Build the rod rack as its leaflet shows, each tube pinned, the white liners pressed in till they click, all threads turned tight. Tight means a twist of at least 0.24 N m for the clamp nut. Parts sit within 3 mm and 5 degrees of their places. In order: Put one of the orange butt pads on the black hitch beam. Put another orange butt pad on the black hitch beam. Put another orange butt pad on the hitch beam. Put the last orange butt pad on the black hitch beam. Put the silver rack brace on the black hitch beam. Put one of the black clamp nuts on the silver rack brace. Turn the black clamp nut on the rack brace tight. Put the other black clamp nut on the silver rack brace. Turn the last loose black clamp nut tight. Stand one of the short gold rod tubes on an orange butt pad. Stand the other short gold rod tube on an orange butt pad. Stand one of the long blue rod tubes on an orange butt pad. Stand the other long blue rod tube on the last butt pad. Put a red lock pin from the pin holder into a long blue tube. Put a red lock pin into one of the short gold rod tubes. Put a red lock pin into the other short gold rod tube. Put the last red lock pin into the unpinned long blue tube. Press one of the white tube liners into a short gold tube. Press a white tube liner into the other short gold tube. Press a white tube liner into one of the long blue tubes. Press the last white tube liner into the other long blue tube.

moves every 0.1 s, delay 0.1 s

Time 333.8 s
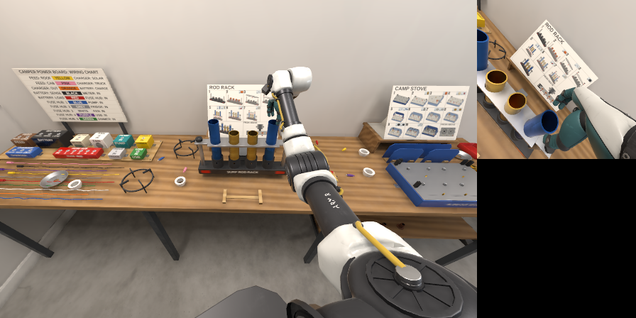C542 R541599429502600502474499597061t516509625i524584625m507585625r491540566l479539559e545584333 E472542

R552500480499488501500
R548517481499488501500
R538532484499489501500
R523531489500491501500
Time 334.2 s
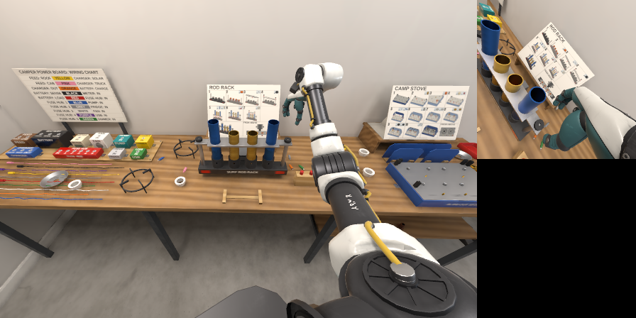C542 R557597423501600501462500592061t516509625i524584625m507585625r491540566l479539559e562584330 E472542

R510518494
hold
hold
R499498498
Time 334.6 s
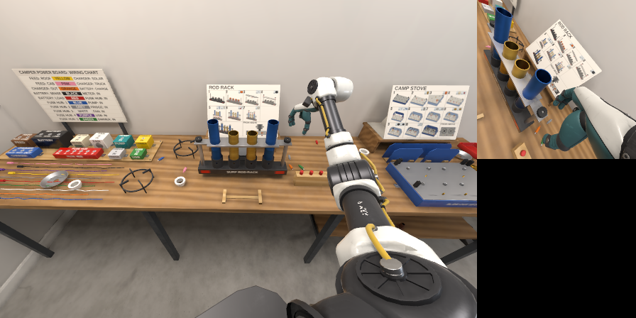C542 R565607420500600500453500588061t516509625i524584626m507585625r491540566l479539559e569586325 E472542

hold
hold
R500499498
R500499498
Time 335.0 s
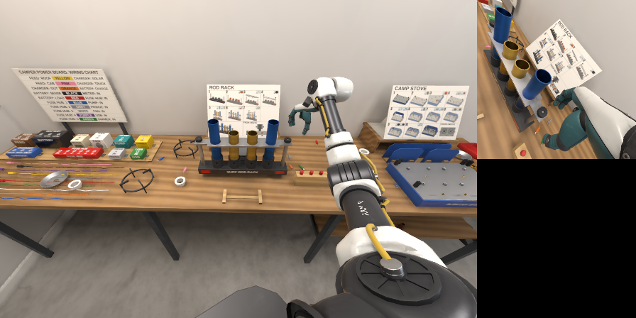C542 R565607420500600500453500588061t516509625i524584626m507585625r491540566l479539559e569586326 E472542

hold
hold
B501500499
B506503490
B514507473
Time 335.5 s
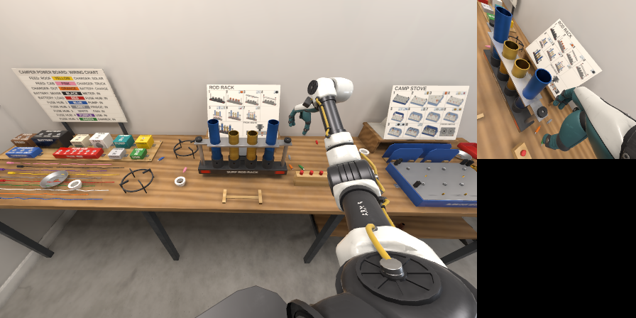C542 R565607420500600500453500588061t516509625i524584626m507585625r491540566l479539559e569586326 E472542

B524511455
B531513443
B534514438
B532513441
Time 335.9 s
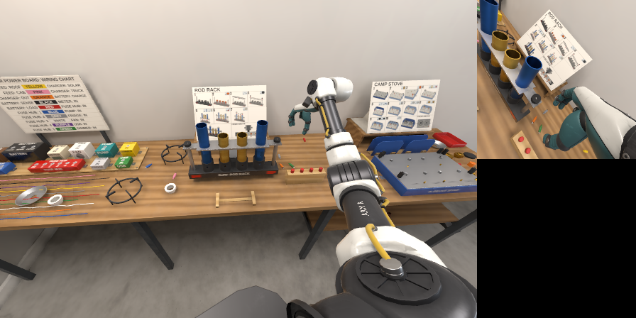C542 R564607421500600501453499588061t516509625i524584626m507585625r491540566l479539559e568587326 E472542

B526511452
B516507470
hold
hold
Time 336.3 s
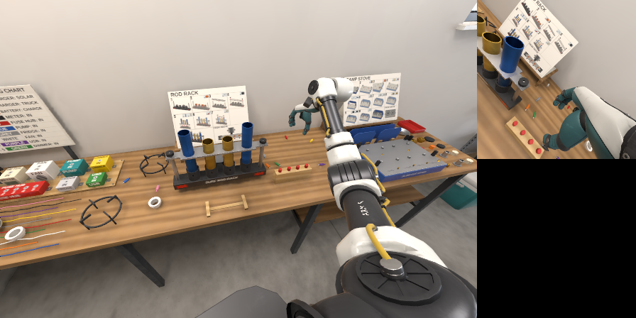C542 R566607420500600500453500588061t516509625i524584625m507585625r491540566l479539559e572586324 E472542

R501497495500500500500
hold
hold
hold
